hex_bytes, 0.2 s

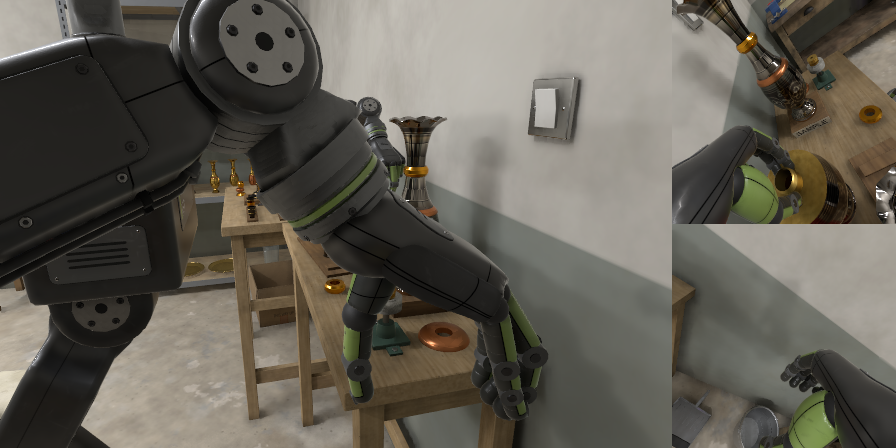R 56 185 239, 0 100 0, 100 0 7, 69, tips 15 5 125, 21 89 126, 4 89 125, -12 90 122, -27 89 109. L 112 243 1050, 0 100 -1, -40 1 91, 23, tips 16 -26 124, 24 -65 126, 5 -64 125, -10 -43 56, -22 -42 51. Base. Camera 429, -1 30 96, 100 2 0

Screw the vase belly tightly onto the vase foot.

7FB8018028008008004678008008008008008008008008008008008008008008008098027D87F07F9745A4780084980380279D8037FF798807802811810800800800800800800
